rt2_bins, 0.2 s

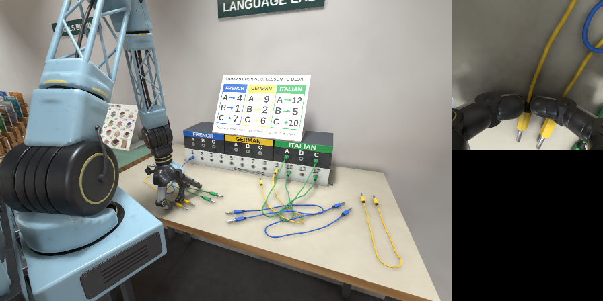R 385 188 4, 7 -11 -99, 95 30 4, 6, tips 0 -16 158, 30 124 158, 0 13 160, -30 125 157. Base. Camera 5 -466 501, 66 66 -36, 70 -72 -2

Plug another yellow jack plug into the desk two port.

0 128 128 129 128 128 128 255 128 132 125 128 125 130 128 121 123 128 125 130 128 128 128
